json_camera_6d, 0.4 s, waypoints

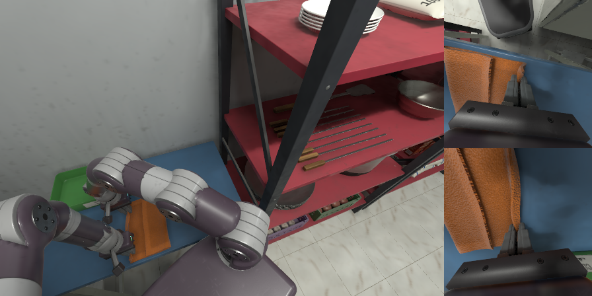R -404 265 811, 7 63 78, -92 33 -19, 8. L -343 384 710, 6 62 78, -93 33 -19, 8. Base. Camera 1622, 0 -65 -76
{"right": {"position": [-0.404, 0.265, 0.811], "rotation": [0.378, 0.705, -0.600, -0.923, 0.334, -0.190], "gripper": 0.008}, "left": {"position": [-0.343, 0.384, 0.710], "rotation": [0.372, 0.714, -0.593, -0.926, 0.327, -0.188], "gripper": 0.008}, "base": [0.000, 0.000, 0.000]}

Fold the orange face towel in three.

{"right": {"position": [-0.391, 0.248, 0.801], "rotation": [0.378, 0.699, -0.607, -0.925, 0.316, -0.213], "gripper": 0.007}, "left": {"position": [-0.331, 0.367, 0.698], "rotation": [0.372, 0.709, -0.599, -0.928, 0.309, -0.211], "gripper": 0.007}, "base": [0.000, 0.000, 0.000]}
